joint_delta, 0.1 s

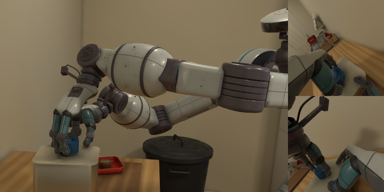R joints 78 36 -42 101 -140 50 -91, 888 -54 181, 30 81 -51, 94 -33 2, 45, tips 25 13 153, 23 103 155, 9 54 91. L joints 124 13 -91 69 59 -101 104, 912 10 200, 0 -2 -100, -62 -78 1, 63, tips 21 -16 153, 30 -99 154, 5 -100 154. Torso joints 418. Camera 1111 974 528, -40 -90 -19, -92 39 6

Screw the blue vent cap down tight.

R502498498498499504499503t496498500i499502500m500500500 L504451489418528426603501t500500500i500500500m500500500 T498
